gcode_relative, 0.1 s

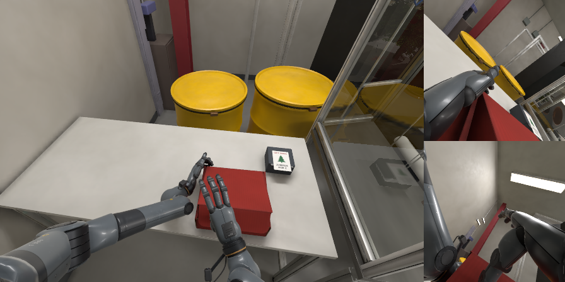R 408 53 212, 82 44 -36, 32 17 93, 96, tips 17 -37 106, 32 130 106, 6 131 107, -20 130 104. L 609 52 97, 34 -94 -9, -94 -35 6, 0, tips 67 -95 79, 27 -81 104, 6 -85 111, -16 -80 106. Base. Head 7 46. Camera 130 10 769, 69 8 -72, 12 -99 0

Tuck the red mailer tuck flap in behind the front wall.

T1 G91 G1 X0.6 Y-0.8 Z0.5 A1.1 B-0.9 C0.0 S96.0
